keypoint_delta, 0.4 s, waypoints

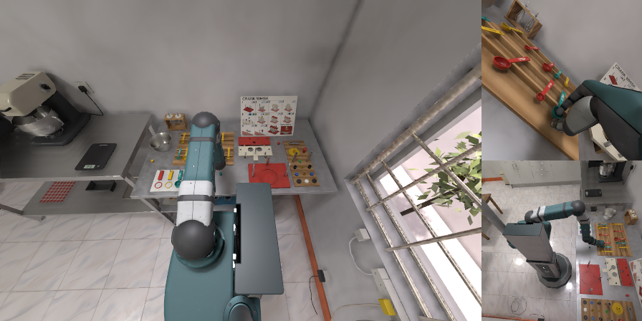R -137 887 681, 1 97 26, -2 -26 97, 3, tips 15 33 124, 16 60 125, 7 44 74. Base. Head -90 53. Camera 922, 0 80 60, 100 0 0

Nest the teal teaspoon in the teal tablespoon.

R500504500500498505501500496t500502500i500499500 B500500500
